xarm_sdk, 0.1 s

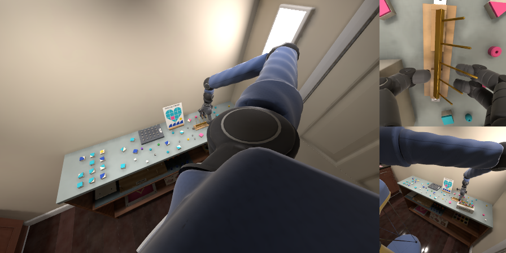R 401 -852 41, -1 0 -100, 84 -54 -1, 40, tips 0 -32 158, 15 30 161, -15 30 161. Base. Head -58 48. Camera 94 -79 877, 35 -57 -75, -85 -52 0
arm.set_servo_cartesian([401.2, -851.6, 40.7, -179.3, 0.2, 57.2])
arm.set_gripper_position(222)
arm.move_thumb(0.0, -32.0, 158.3)
arm.move_index(15.2, 30.4, 160.6)
arm.move_middle(-15.2, 30.4, 160.7)
base.move(0.0, 0.0, 0.0)
head.move(-58.5, 48.0)

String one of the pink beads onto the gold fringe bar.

arm.set_servo_cartesian([395.3, -847.4, 47.9, -178.8, 0.0, 57.2])
arm.set_gripper_position(221)
arm.move_thumb(0.0, -31.8, 158.8)
arm.move_index(15.2, 30.5, 160.5)
arm.move_middle(-15.2, 30.5, 160.6)
